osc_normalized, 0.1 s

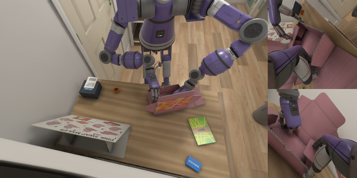R 387 -70 67, 32 -13 -94, 92 28 28, 88, tips 15 -5 124, 20 98 125, 3 98 125, -12 98 122. L 437 104 11, 46 17 -87, -6 99 16, 0, tips 25 -34 107, 20 -48 106, 7 -45 63, -10 -43 56. Base. Camera 813 -128 828, -53 -8 -84, 1 99 -10

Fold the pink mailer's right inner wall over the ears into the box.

[0.000, 0.000, 0.000, 0.000, 0.000, 0.000, -0.79, 0.000, 0.000, 0.000, 0.000, 0.000, 0.000, 0.006, 0.005, 0.001, 0.000, 0.000, 0.000, 0.000, 0.000, -0.025, 0.000, 0.000, 0.000, 1.00, 0.000, 0.000, 0.000, 0.000, 0.000, 0.000, 0.000, 0.000, 0.000, 0.000, 0.000, 0.000, 0.000, 0.000, 0.000]
